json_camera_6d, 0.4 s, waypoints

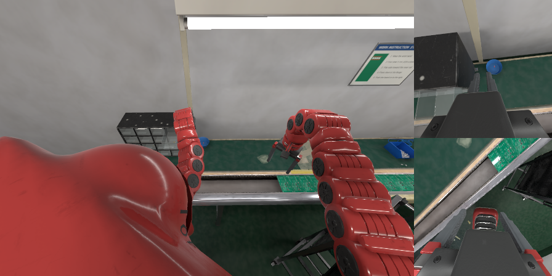R 321 121 669, 0 70 71, 71 50 -49, 80. L -103 -80 934, 1 12 99, 100 1 -2, 15. Camera 917, 0 -70 -72
{"right": {"position": [0.321, 0.121, 0.669], "rotation": [0.700, -0.508, 0.502, 0.714, 0.498, -0.492], "gripper": 0.080}, "left": {"position": [-0.103, -0.080, 0.934], "rotation": [0.010, -0.993, 0.118, 1.000, 0.008, -0.015], "gripper": 0.015}}

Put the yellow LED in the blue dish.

{"right": {"position": [0.321, 0.121, 0.669], "rotation": [0.700, -0.508, 0.501, 0.714, 0.499, -0.492], "gripper": 0.080}, "left": {"position": [-0.200, -0.029, 0.871], "rotation": [-0.007, -0.978, 0.208, 1.000, -0.004, 0.012], "gripper": 0.015}}
